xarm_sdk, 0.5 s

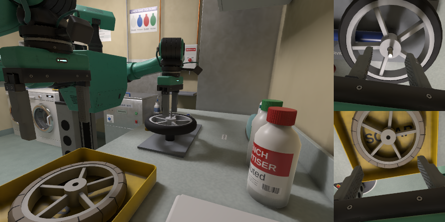R 446 -551 158, 1 0 -100, -7 -100 0, 89. L 550 -215 121, 1 0 -100, -18 -98 0, 54. Base. Camera 710 -753 248, -30 93 -22, 95 31 2
right.set_servo_cartesian([445.6, -551.2, 158.4, -179.8, -0.3, -4.2])
right.set_gripper_position(691)
left.set_servo_cartesian([549.5, -214.8, 120.9, 180.0, -0.3, -10.2])
left.set_gripper_position(416)
base.move(0.0, 0.0, 0.0)

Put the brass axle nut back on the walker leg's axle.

right.set_servo_cartesian([445.3, -550.6, 158.8, -179.9, -0.3, -4.2])
left.set_servo_cartesian([464.0, -156.0, 138.2, 180.2, -0.3, -21.8])
left.set_gripper_position(362)
